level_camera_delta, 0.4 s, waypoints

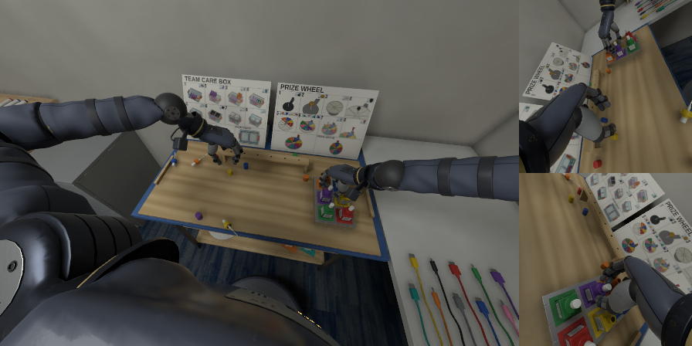R 248 523 327, 0 100 0, -51 0 86, 30, tips 15 24 124, 23 69 125, 7 69 125, -10 40 66, -21 39 60. L -109 433 383, 0 100 0, -98 0 -21, 34, tips 15 -22 124, 23 -71 125, 6 -71 125, -10 -40 66, -21 -40 59. Base. Head 23 53. Camera 626, 0 79 61, 100 0 0

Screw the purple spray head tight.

R501501501500486500501t500500500i500500500m500500500l500500500 L500500500500500500501t500500500r500500499l500500500 B500500500
